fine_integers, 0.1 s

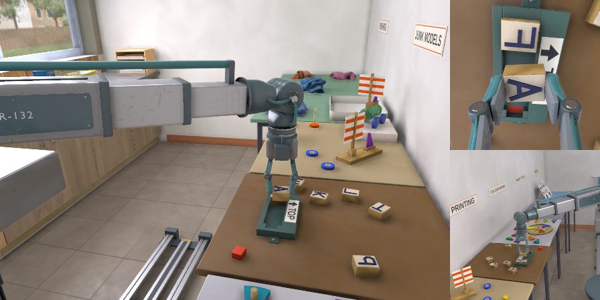R 582 432 759, 0 0 -100, 99 13 1, 40. Camera 664 -314 1152, -26 89 -36, 96 27 -4
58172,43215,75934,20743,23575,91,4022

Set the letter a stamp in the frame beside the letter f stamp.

57247,43530,74498,22248,22248,124,3139
